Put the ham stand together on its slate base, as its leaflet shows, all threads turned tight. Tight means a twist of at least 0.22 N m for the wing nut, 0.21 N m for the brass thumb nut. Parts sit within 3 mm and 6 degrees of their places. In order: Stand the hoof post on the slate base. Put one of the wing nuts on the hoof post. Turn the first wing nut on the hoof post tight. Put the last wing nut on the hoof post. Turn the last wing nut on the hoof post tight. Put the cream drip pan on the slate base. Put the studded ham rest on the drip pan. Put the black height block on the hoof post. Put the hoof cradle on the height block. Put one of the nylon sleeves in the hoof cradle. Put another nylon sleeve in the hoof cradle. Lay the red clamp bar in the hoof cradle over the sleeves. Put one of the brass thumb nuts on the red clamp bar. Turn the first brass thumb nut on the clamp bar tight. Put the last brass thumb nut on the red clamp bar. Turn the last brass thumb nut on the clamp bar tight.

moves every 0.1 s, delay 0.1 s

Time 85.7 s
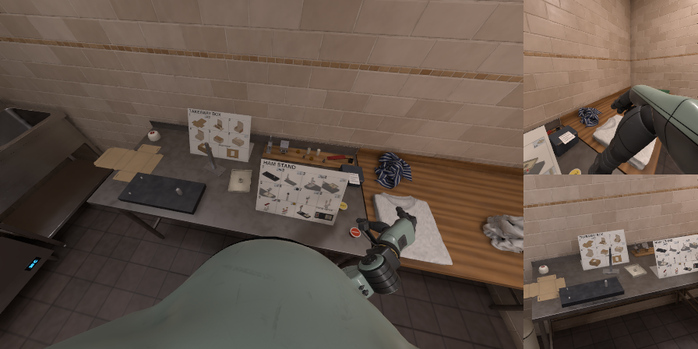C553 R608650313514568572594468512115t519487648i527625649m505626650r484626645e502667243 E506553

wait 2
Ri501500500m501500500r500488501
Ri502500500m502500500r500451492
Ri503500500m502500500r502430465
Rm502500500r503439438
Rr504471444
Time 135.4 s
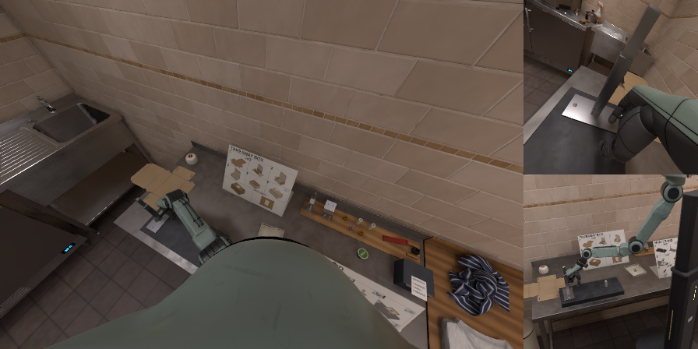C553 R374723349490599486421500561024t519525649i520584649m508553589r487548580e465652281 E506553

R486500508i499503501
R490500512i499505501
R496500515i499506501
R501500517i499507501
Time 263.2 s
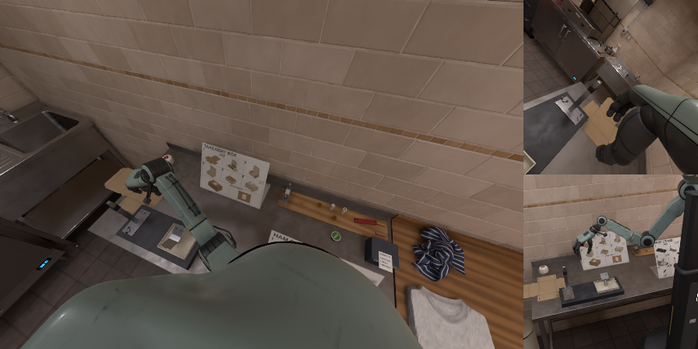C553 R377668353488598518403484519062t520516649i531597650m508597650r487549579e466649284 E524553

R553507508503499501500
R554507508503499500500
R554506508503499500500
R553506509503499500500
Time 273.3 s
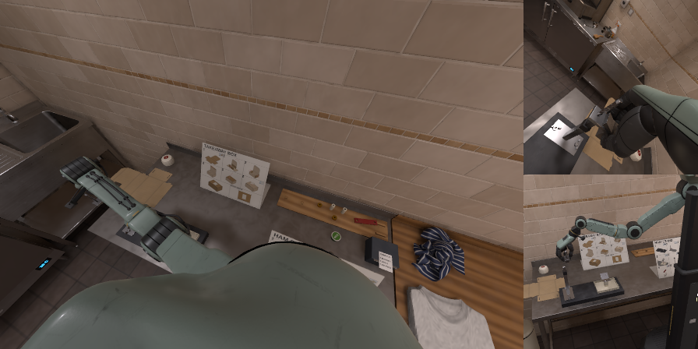C553 R335661344506599513407501536019t519535648i530574650m508574650r487551567e434622286 E524553

R492505498501501501500
R499503500
R501499500500500501500t502533487i498482493
R501498500
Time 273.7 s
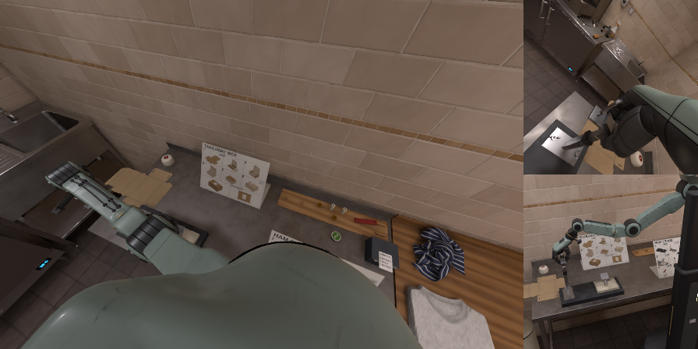C553 R329663342506599514407500537019t519535648i530574650m508574650r487551567e430618285 E524553

hold
R501499500500500501500
R501500500501500502500
R501502500501501503500
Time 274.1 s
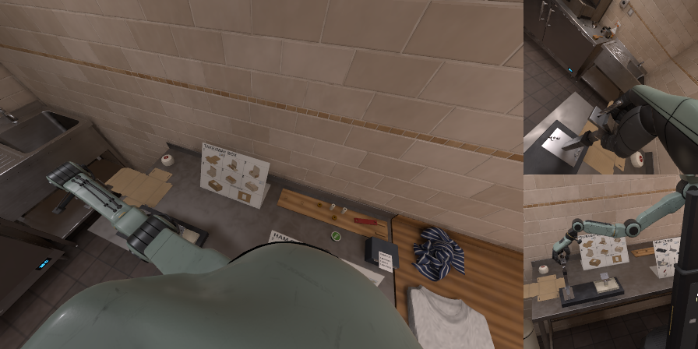C553 R329663342505599513407500536019t518535648i531574650m508575650r487551567e430619285 E524553

R501503500
R501504500500500501500
R501503500
R501504499
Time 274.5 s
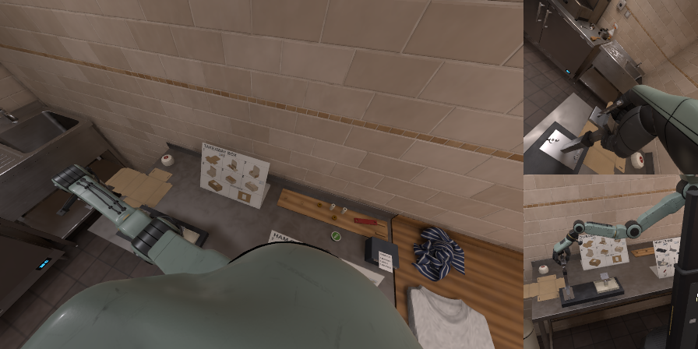C553 R329665342502599514407497537019t518535648i531573650m508575650r487551567e431621284 E524553

R500503500
R501503499
R501503499t504534487
R501504499
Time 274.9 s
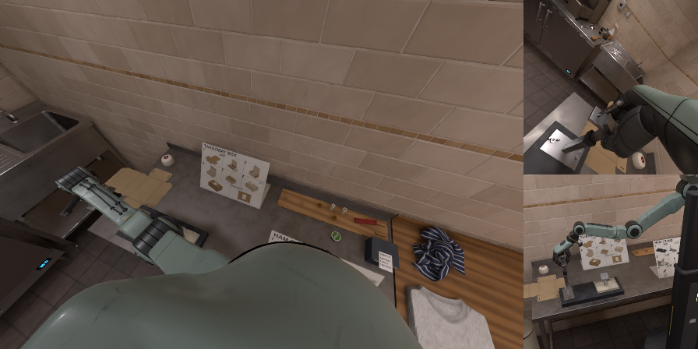C553 R329667342502599514407497537019t518535648i531573650m508575650r487551567e432622284 E524553

R501504500
R500503500
R500503500
R501503499
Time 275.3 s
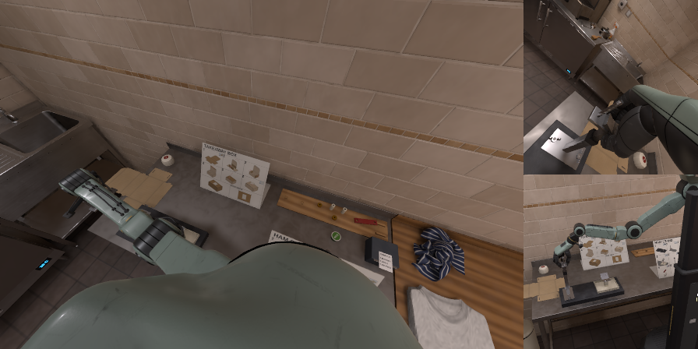C553 R329670342502599514407497537019t518535648i531574650m508575650r487551567e432622284 E524553

R501503499
R501503499
R501503500
R501504500
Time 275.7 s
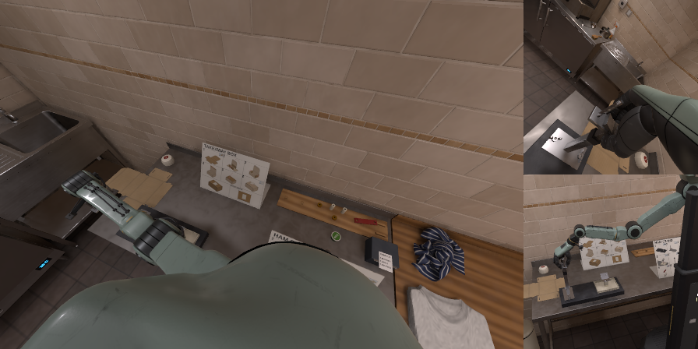C553 R329672342502599514407497537019t518535648i531574650m508575650r487551567e432622284 E524553

R501504500
R500503499
R500503499t505534487i496482493
R501502499
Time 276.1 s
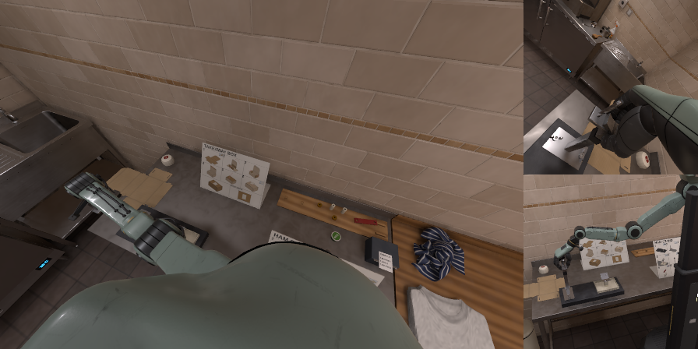C553 R329675342502599514407497537019t518535648i531574650m508575650r487551567e432622284 E524553

R501500500
hold
hold
R500501500t503519494i499490497m500490496
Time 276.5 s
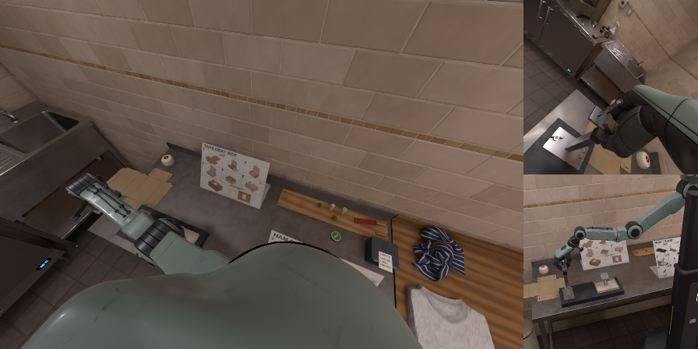C553 R329675342502599514407497537019t519535648i530574650m508574650r487551567e432622284 E524553

Rt500502500i500499500m500499500
Rt500499500i500501500m500501500
hold
Rt500500499i500501500m500501500
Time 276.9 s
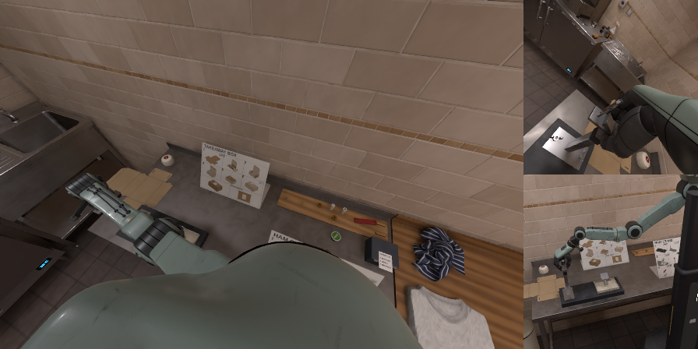C553 R329675342502599514407497537023t519533649i530575650m508576650r487551567e432622284 E524553

Rt500499500
R501500500t500496500i500504500m500504500
Rt501493500i500509499m500509499r500498505
Rt501491500i500511499m500512499r500498506
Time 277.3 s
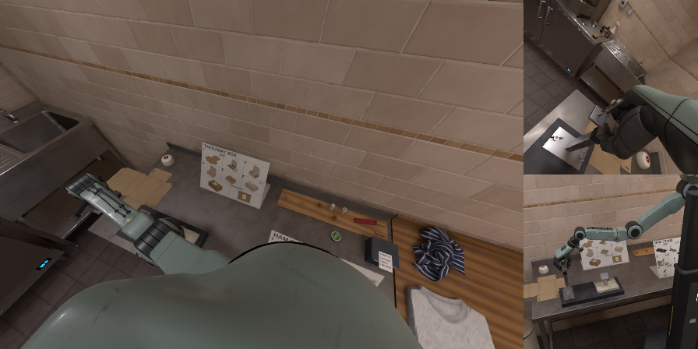C553 R329676342502599514407497537026t518532648i530577650m508577650r487551567e432622284 E524553

Rt501491500i501512500m500511500r500499506
Rr500499507
Rt500497500r500499506
Ri500501500r500499505
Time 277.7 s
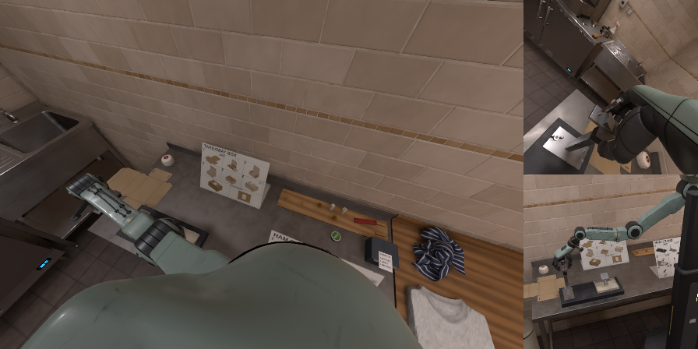C553 R329676342502599514407497537049t519522649i531590650m508590650r487549574e432622284 E524553

hold
hold
Rr500500501
R500495500
R500485499
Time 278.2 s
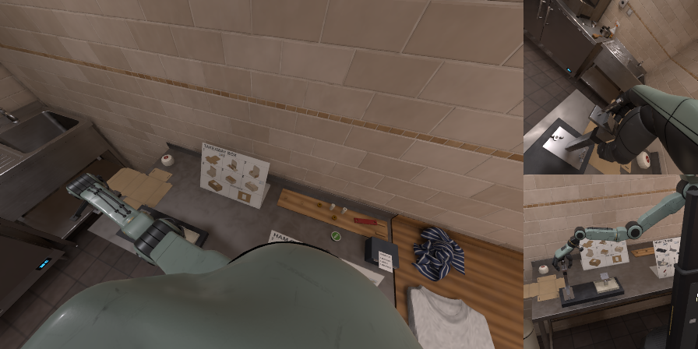C553 R329676342502599514407497537051t519521648i531591650m508591650r487548579e432622284 E524553

R502473502
R506464507501500501500
R511463516502501503500
R519471529504501504500
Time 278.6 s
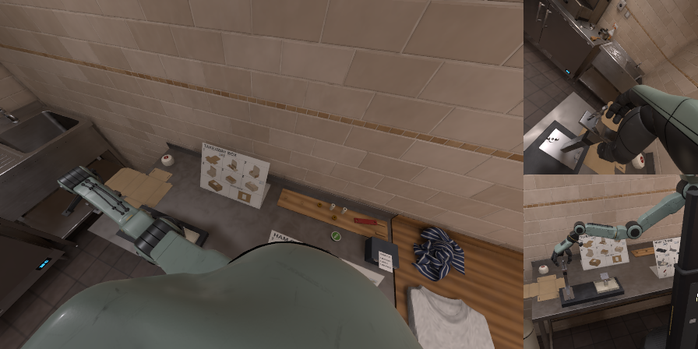C553 R330665343501599515407495537051t519521648i531591650m508591650r487548580e433622285 E524553

R526480539505501505500
R530487543505502505500
R533494544505502505500
R534498542505502505500
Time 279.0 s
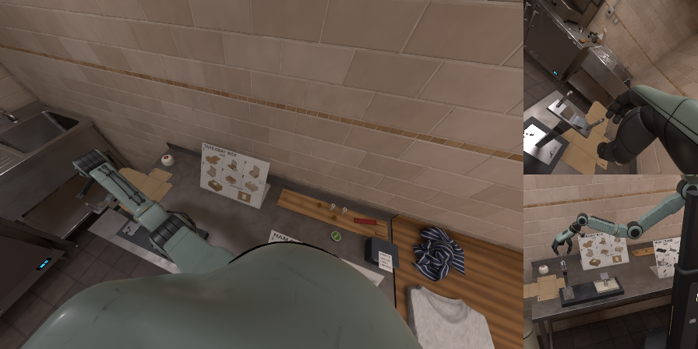C553 R340655359494597522409486538051t519521648i531591650m508591650r487548580e440626290 E524553

R536501539505501504500
R538501537505501503500
R540502536505501502500
R542503534505501502500
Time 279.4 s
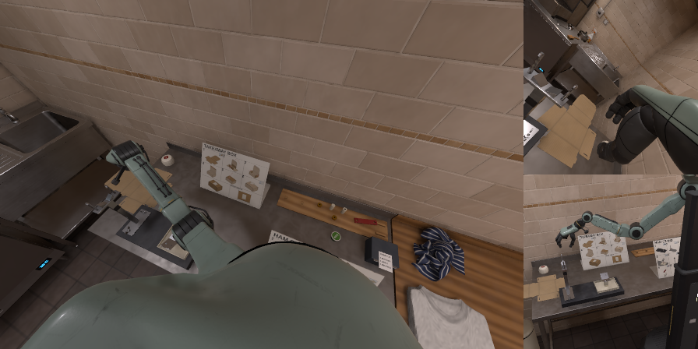C553 R356655377488595529411477538051t519521648i531591650m508591650r487548580e450632295 E524553

R544504531504501502500
R545504529503501501500
R546504527502500500500
R548505524502500500500
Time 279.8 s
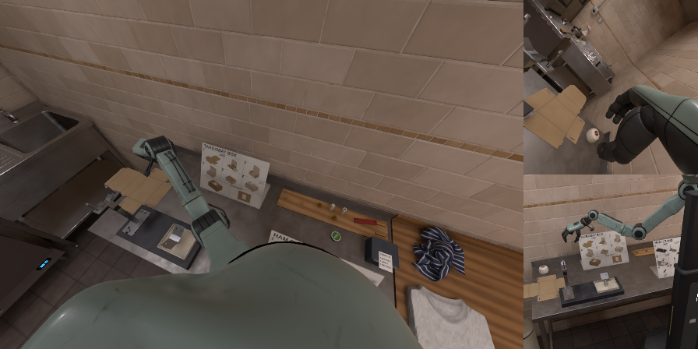C553 R375656391486592536412472538051t519521648i531591650m508591650r487548580e461637299 E524553

R549504523502500500500
R549504520502499500500
R550504518502499500500
R551504517502499500500
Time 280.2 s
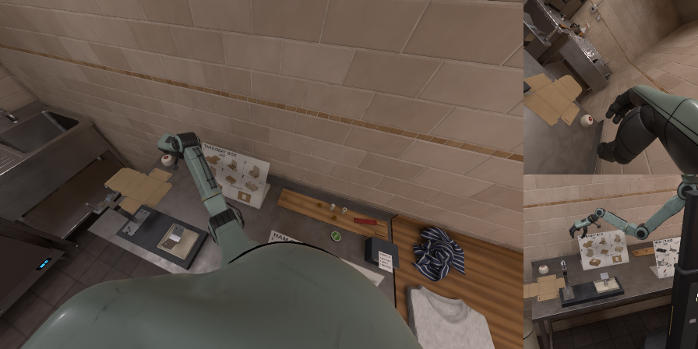C553 R396658401485591538411471536051t519521648i531591650m508591650r487548580e473641301 E524553

R552504515
R552503513501499499500
R553503512502499499500
R553502511
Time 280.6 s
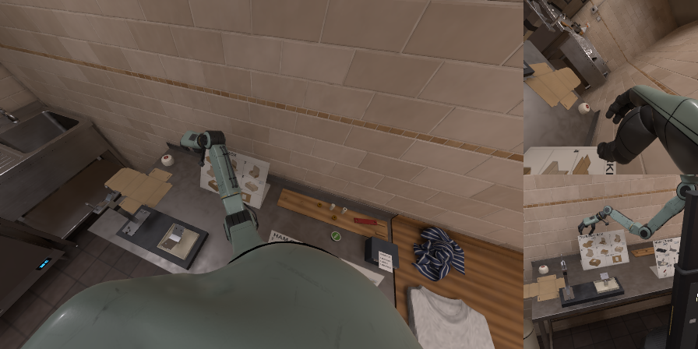C553 R419659408485590541411470534051t519521648i531591650m508591650r487548580e484644302 E524553

R553502509501500499500
R553502507501500499500
R553501506501501499500
R553501506501501498500
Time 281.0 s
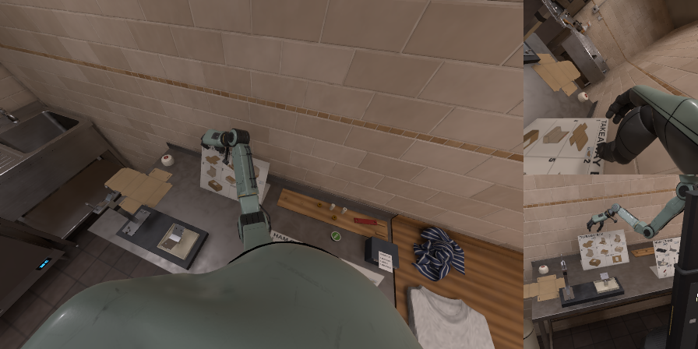C553 R443660412485589543410469532051t519521648i531591650m508591650r487548580e495646302 E524553

R552502504501501498500
R553503502500502498500
R553504501500502498500
R553504500500502498500
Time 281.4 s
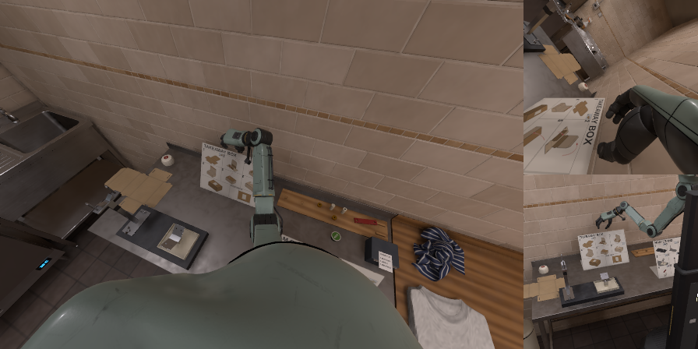C553 R467661414488589545411471534051t519521648i531591650m508591650r487548580e504647302 E524553

R553505498499502497500
R553507496499502497500
R552508494499502497500
R551510492498502497500
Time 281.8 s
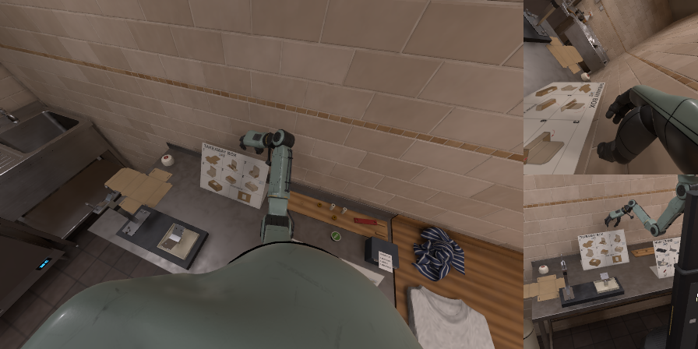C553 R491663413492589545411474536051t519521648i531591650m508591650r487548580e513648300 E524553

R550511491498502497500
R550513489498502497500
R549516487497501496500
R547518485496501496500
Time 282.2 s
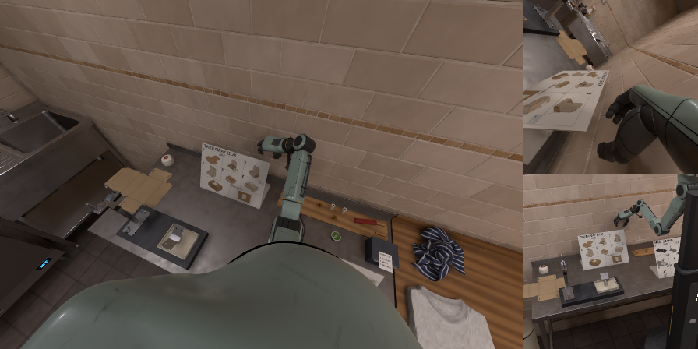C553 R513668408497590543411478539051t519521648i531591650m508591650r487548580e522648298 E524553

R546519484496502497500
R546520482496502497500
R545521481497502497500
R544522480497503497500
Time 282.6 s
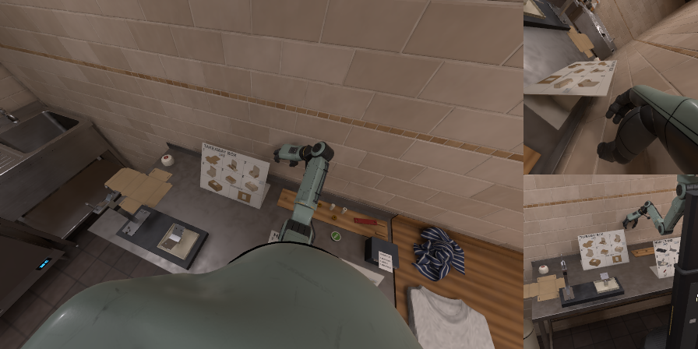C553 R534677401502592538411484542051t519521648i531591650m508591650r487548580e529649295 E524553

R543522480497503497500
R542522479497503497500
R543522478498504497500
R543522477498505497500
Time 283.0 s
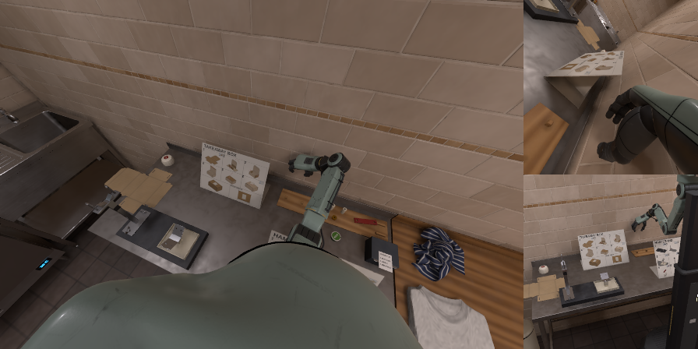C553 R554687391506594534412489546051t519521648i531591650m508591650r487548580e535649290 E524553

R543521477499505496500
R543521478500506496500
R542521478501507496500
R542521476501507496500
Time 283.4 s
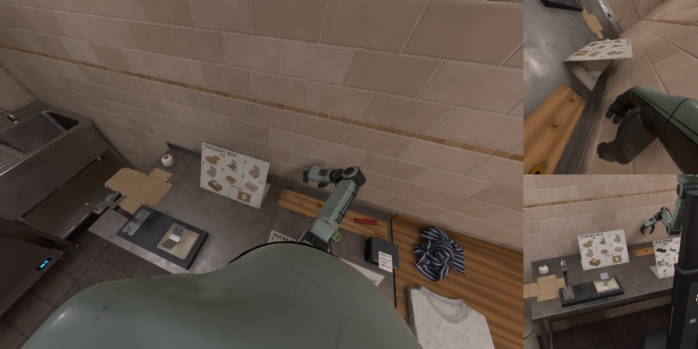C553 R573696381513594533415494553051t519521648i531591650m508591650r487548580e540650284 E524553

R542521476501507496500
R541523476501507495500
R537525477501507495500
R531527480501506496500
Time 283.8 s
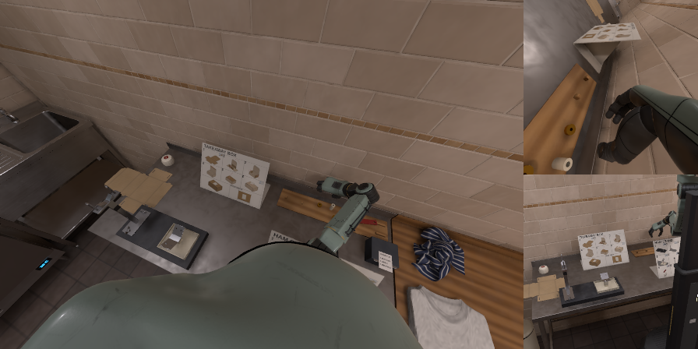C553 R592706371522592533421497561051t519521648i531591650m508591650r487548580e544651278 E524553

R523527486500505496500
R512523493
R504516497
R500507500
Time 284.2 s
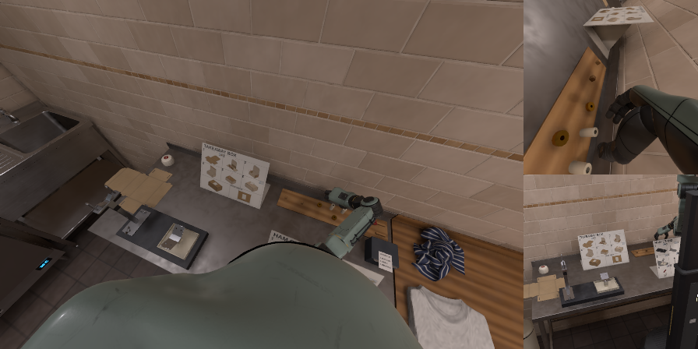C553 R603718364528591531425500567051t519521648i531591650m508591650r487548580e547651276 E524553

hold
R499500500
hold
hold
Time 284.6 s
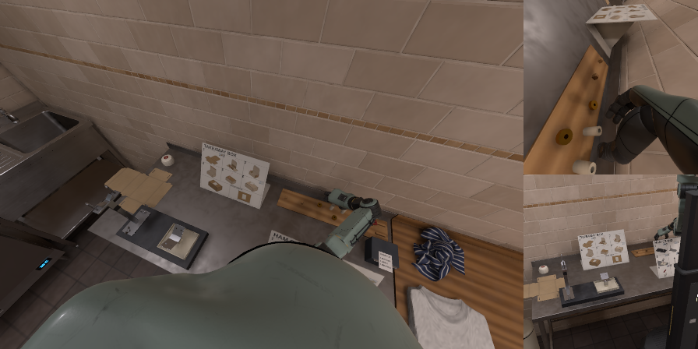C553 R603720364529591531426500567051t519521648i531591650m508591650r487548580e547651276 E524553

R500507500t500501500i500499500m500498500
R500514500t500505500i500495500m500495500
R500517500501501500500
R500518500t500504500i500495500m500495500
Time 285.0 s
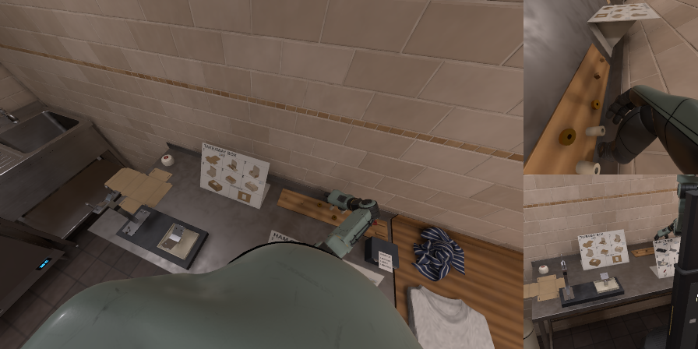C553 R603723364529591531426501567048t519522649i531590650m508589650r487548580e547651276 E524553

R499517499t500504500i500495500m500495500
R499513499i500495500m500495500
R500507500t500504500i500495500m500495500
Rt500504500i500495500m500495500
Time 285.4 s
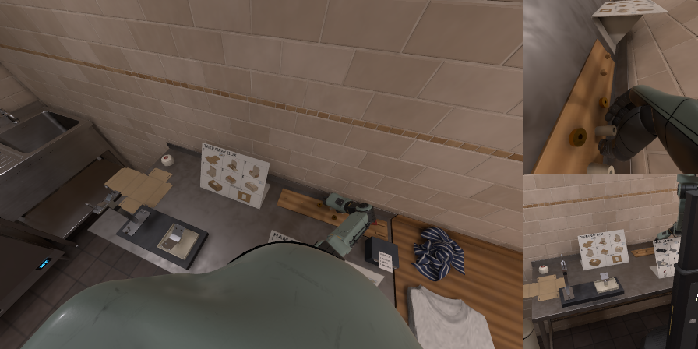C553 R603730363529590532426500567036t519527649i531583650m508583650r487548580e549650277 E524553

Rt500504500i500495500m500495500
Rt500504500i500495500m500495500
Rt500504500i500495500m500495500
Rt500504500i500495500m500495500
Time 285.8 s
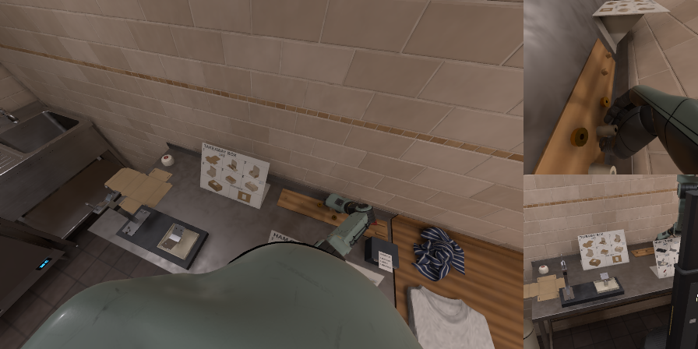C553 R603731364529590532426500567026t520532649i531577650m508577650r487548580e549650277 E524553

Rt500504500i500495500m500495500
Rt500505500i500495500m500495500
Rt500505500i500495500m500495500
Rt500505500i500495500m500495500
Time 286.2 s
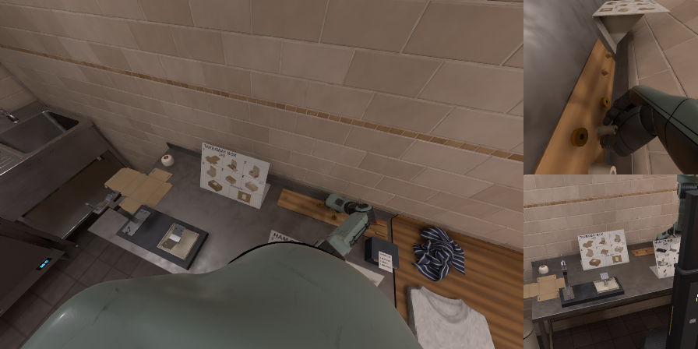C553 R603731364529590532426500567015t520536649i531571650m508570650r487548580e549650277 E524553

Rt500501499i500499499m500499499
Rt500507498i499497499m500497498r500500499
Rt501513496i499495498m500495497r500500496
Rt501516496i498493498m500493497
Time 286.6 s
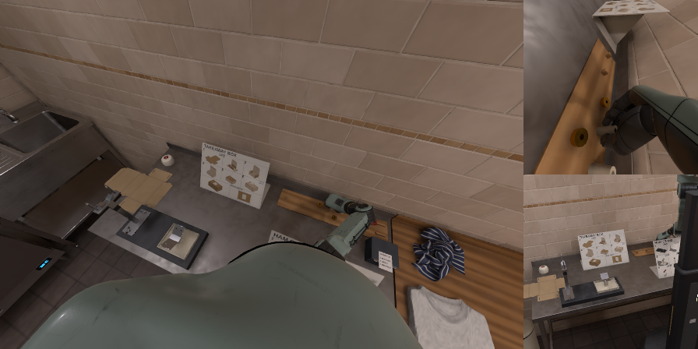C553 R603731364529590532426500567012t520538649i531569650m508568650r487548580e549650277 E524553

Rr500500496
Ri498491497m500492497r500500497
Rt501514496r500500497
Rr500500497
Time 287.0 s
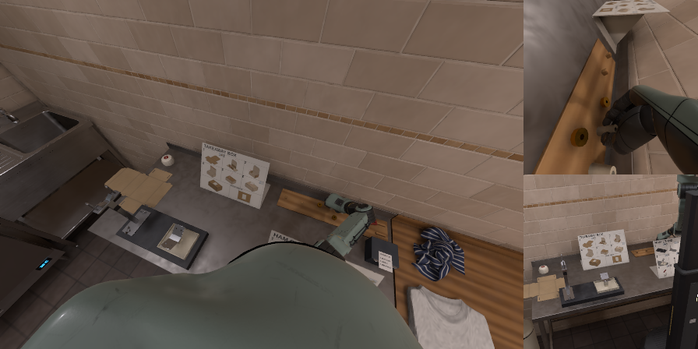C553 R603731364529590532426500567010t520540648i530569650m508568650r487548575e549650277 E524553

Rr500501497
hold
Rr500501497
R500498500
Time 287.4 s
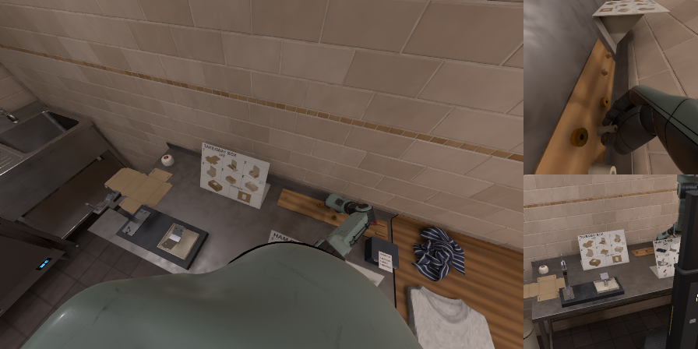C553 R603731364529590532426500567009t520540649i531569650m509568650r487549571e549650277 E524553

R500490500
R500481500i499492497r500501498
R497472501499499500500
R493466503
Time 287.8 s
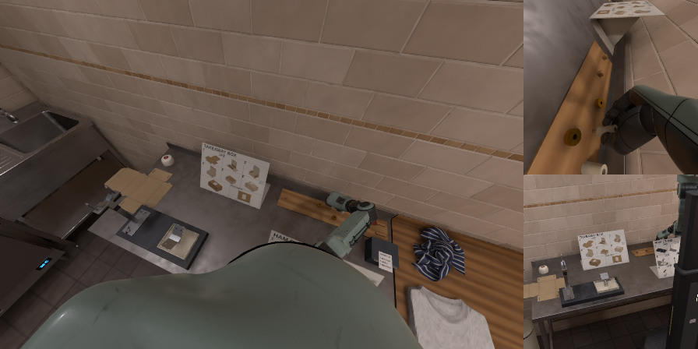C553 R603725364529590532426500567009t520540649i531569650m509568650r487550568e547651276 E524553

R485462509498497501500r500501499
R476461516497496502500
R469463521496495502500
R465466523496494502500
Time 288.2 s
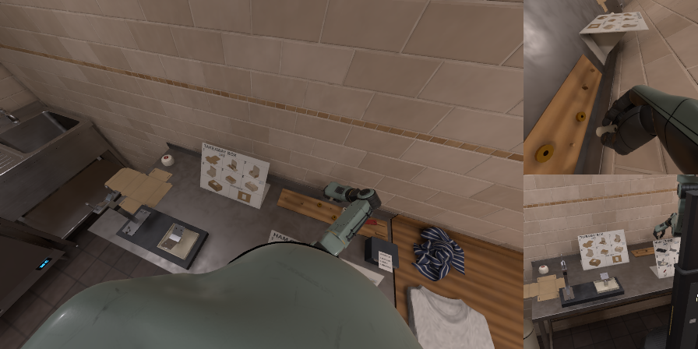C553 R595708369526592530423501564009t520539649i531568650m509568650r487551567e544652277 E524553

R463469525497493502500
R462472525497493502500
R461474524498494502500
R460474524498494501500
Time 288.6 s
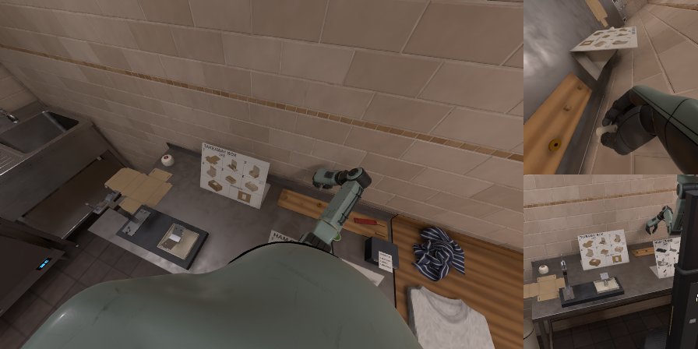C553 R578694379522594528417503556009t520539649i531568650m509568650r487551567e541651284 E524553

R459475524499494501500
R459476524500494501500
R458477522501495501500
R458477522502496501500
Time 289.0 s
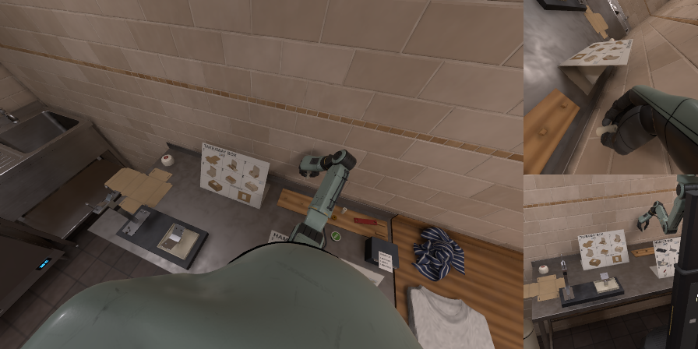C553 R560684390519594528413503548009t520539649i531568650m509568650r487551567e536648291 E524553

R457478521503496501500
R456479519504496501500
R454480517504496501500
R454481516504496501500t502515495
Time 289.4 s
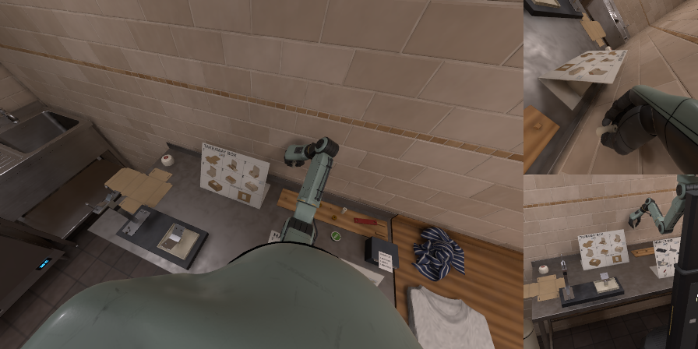C553 R540674399516593533410500543009t520539649i531568650m509568650r487551567e530647296 E524553

R453482514504495501500
R451483511504495502500
R450485508503496502500
R450487505503496501500
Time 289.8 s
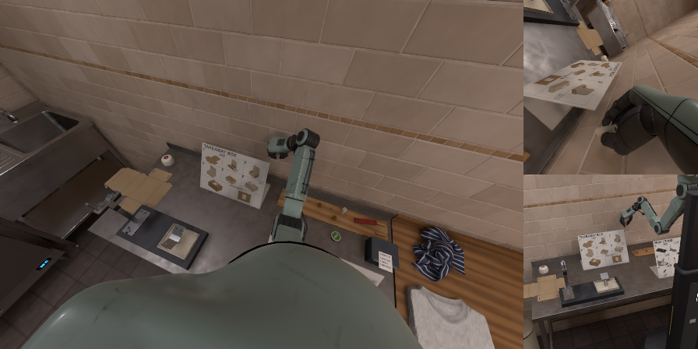C553 R519666405513591539407497537009t520540648i531568650m509568650r487551567e522647300 E524553

R449489502502495501500
R448490499501495501500
R448491497500495501500
R448492495499495501500
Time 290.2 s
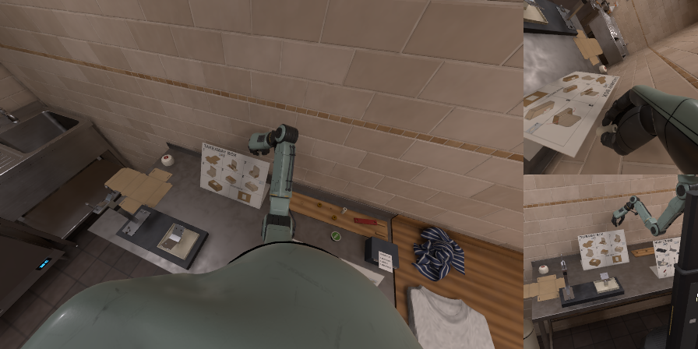C553 R496661406509590542405495531009t520540648i531568650m509568650r487551567e513647301 E524553

R449493492499495501500
R449494490499495501500
R449494487499495500500
R449494486499496500500
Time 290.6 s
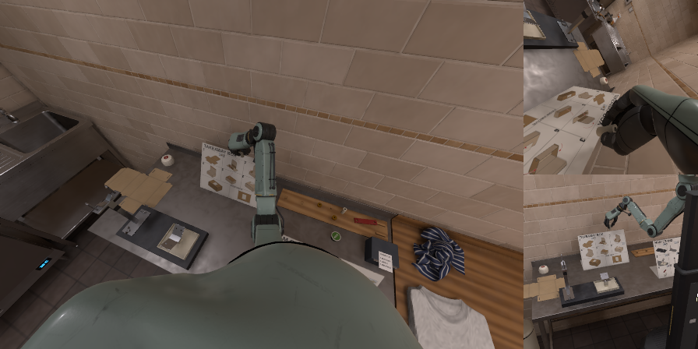C553 R473658402506591541403495524009t520540648i531568650m509568650r487551567e504647301 E524553

R450495484498496500500
R450495482498495500500
R451494481499495500500
R451494480500495500500
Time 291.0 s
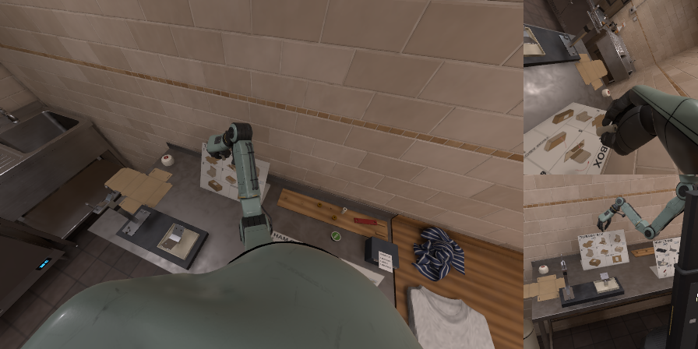C553 R450656395504592539402497517009t520540648i531568650m509568650r487551567e495647301 E524553

R452495478500496500500
R453495477499496500500
R453494476499496500500
R453494476500496500500
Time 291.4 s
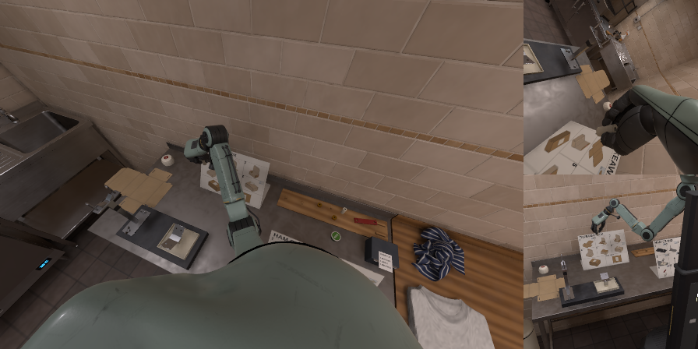C553 R429653385502592539401498511009t520540648i531568650m509568650r487551567e485647298 E524553

R454495475500496500500
R454494475500495501500
R454494475500496501500
R454494475500496501500
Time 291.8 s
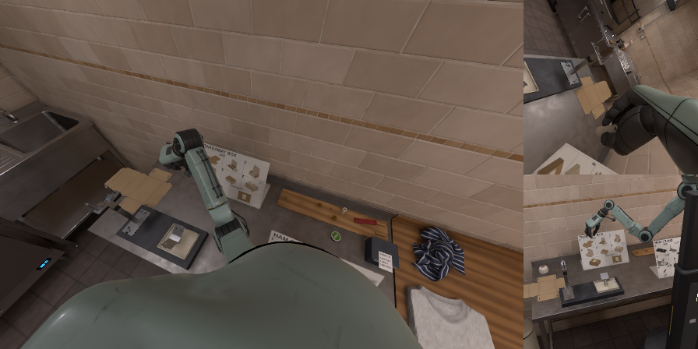C553 R408651375500592539400498505009t520540648i531568650m509568650r487551567e475646295 E524553

R453494475500496501500
R454495475501496500500
R454495475501496500500
R453494476500497501500
